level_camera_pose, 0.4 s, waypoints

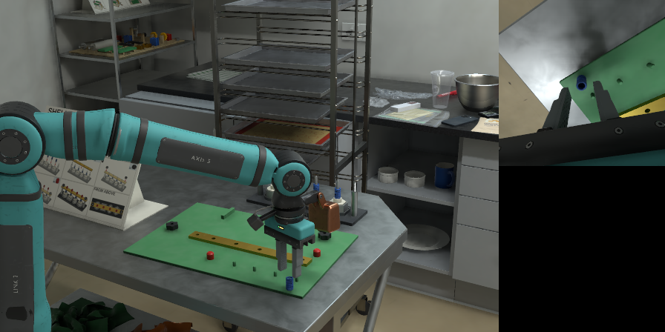R 66 738 1342, 0 100 0, -67 0 75, 34. Camera 799, -1 35 94, 100 3 0
R516685586500600500433500575034

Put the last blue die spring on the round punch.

R516691585500600500433500575034
